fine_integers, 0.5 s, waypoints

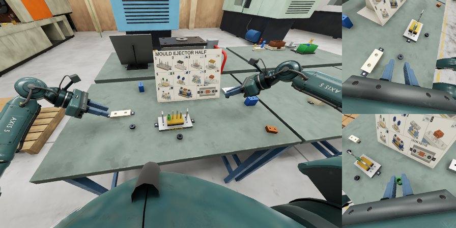R 520 -359 1019, 50 49 -72, 70 -72 0, 16. L 502 215 1000, 17 -69 -71, -97 -25 0, 27. Base. Head -9 46. Camera 109 -12 1343, 69 -11 -71, -15 -99 0
51953,-35896,101885,-24777,-10059,-10105,1574,50160,21459,100049,20027,-15504,8267,2677,0,0,0,-1538,7953

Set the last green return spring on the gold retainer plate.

50824,-18759,100437,-19810,-15831,-8116,14,50164,21452,100049,20027,-15502,8266,2677,-1,-19,-1,-1534,7952
